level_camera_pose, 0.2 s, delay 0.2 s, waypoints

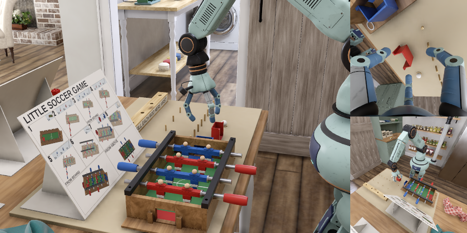R 100 558 1334, 19 97 -12, -25 16 95, 86, tips 0 -51 146, 44 25 147, -44 26 146. Base. Camera 661, -1 39 92, 100 2 0
R525639583519597488475516595086t500500500i500500500m500500500 B500500500

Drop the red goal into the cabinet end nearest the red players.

R525641585524597491480514597086 B501500500
